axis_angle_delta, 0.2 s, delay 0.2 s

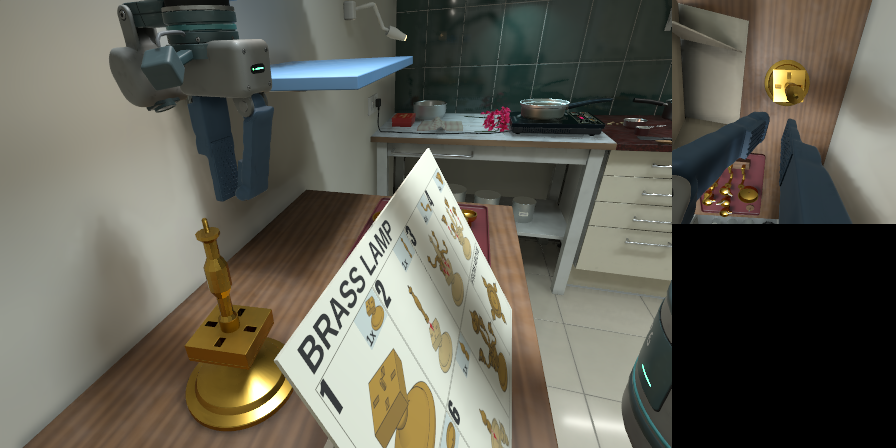R 621 282 271, 3 0 -100, 99 11 3, 20. Base. Camera 300 524 412, 53 -72 -45, -82 -57 -5

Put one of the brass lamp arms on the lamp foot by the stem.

position: -4.1 -8.1 1.1; rotation: -0.07 -0.08 0.99 35.7
base: 0.0 0.0 0.0
